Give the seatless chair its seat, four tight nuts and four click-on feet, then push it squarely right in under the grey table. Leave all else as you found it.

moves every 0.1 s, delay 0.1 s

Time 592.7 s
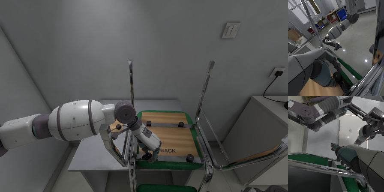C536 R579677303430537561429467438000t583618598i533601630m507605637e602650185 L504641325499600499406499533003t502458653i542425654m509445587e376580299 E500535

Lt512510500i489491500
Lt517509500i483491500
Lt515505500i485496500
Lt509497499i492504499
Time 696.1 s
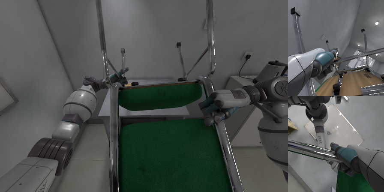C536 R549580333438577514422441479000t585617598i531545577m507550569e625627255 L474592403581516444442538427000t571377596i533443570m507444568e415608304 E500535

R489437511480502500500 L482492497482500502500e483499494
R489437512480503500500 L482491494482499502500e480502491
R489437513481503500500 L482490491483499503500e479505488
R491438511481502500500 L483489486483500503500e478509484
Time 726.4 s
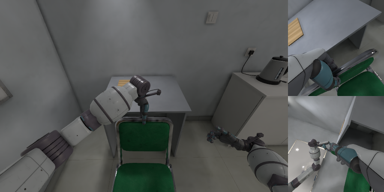C536 R605653346423478440437511577000t583617598i533600629m507605637e620626262 L498641378500587451501451413008t522456652i530429654m506427654e415603306 E500535

hold
Li498523490
hold
hold
L500496498500500500500
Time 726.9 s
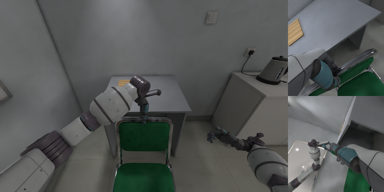C536 R605653346423478440437510577000t583617598i533600629m507605637e620626262 L498641378500587452501452413008t521456652i530429654m505426654e415603306 E500535

L500491494501500500500
L500484488503499500500e489497498
L500475482506499499500t505466485i500526489m502516493
L500468478508499499500t505466484i500526488m502514493
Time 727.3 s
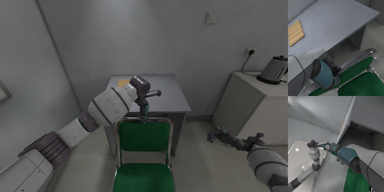C536 R604653345423478441437511577000t583617598i533600629m507605637e620626261 L498639376499589454501454411008t521454652i529427655m505425655e412603304 E500535

L500463478509499500500
L501449481509499500500
L501448482510500500500
L501451482511500499500
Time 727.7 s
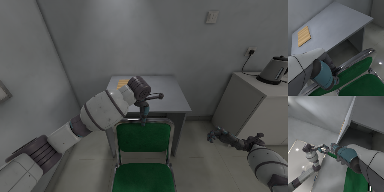C536 R605653345423478441437511577000t583617598i533600629m507605637e620626261 L498630366500594465501465406008t518454652i524426655m507426655e406604301 E500535

L500459479510500500500
L499464478509500500500e489496498
R500499498 L500465480508500500500e490495499
L500466483507501500500e492494501
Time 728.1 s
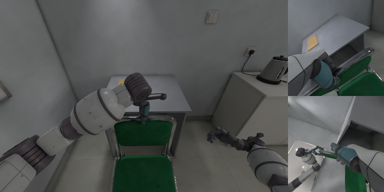C536 R605653345423478441438511577000t583617598i533600629m507605637e620626261 L498619358500598480500480402008t519454652i525426655m507426655e401603300 E500535

L501466485507501500500e493493503
L501466485506502500500e493493504
L501467484505503500500e493492504
L501472481503505500500e492494502
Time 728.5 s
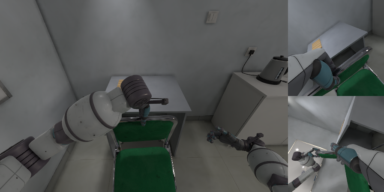C536 R605654345423478441437511577000t583617598i533600629m507605637e620626261 L498613353500599489499489401009t521455652i525427655m507426655e397603298 E500535

L501477477501506500500e491496500
L501482475500507500500e494492503
L502483474499508500500e494493503
L502484474499510500500e494495501
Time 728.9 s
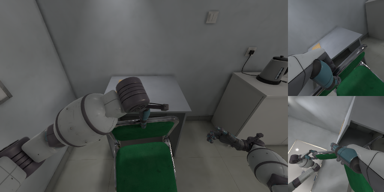C536 R605654345423478441437511577000t583617598i533600629m507605637e620626262 L498609344499600495490495401009t524456653i524426655m507427654e394602297 E500535

L501484476499510499500e494495499
L500485483500510499500e493494500
L500485490501511499500e493493500
L500485499501511499500e492491501
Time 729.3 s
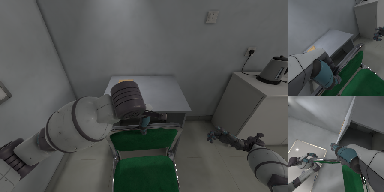C536 R605654345423478441437511577000t583617598i533600629m507605637e620626262 L498608336498600493478493403008t525455652i524424655m507428654e391602295 E500535

L500485504501512499500e492490501
L499485507501512499500e492490501
L499484507502512499500e492490501
L499484507502511499500e492490501
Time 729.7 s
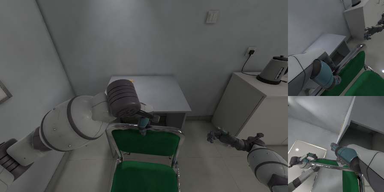C536 R605653345423478441437511577000t583617598i533600629m507605637e620626262 L498609335497600492463492408009t525455652i524424655m507427654e387600294 E500535

L499484507502511499500e493490502
L499484506501512499500e494490502
L500484505501512499500e492498498
L500484504500511499500e493498499
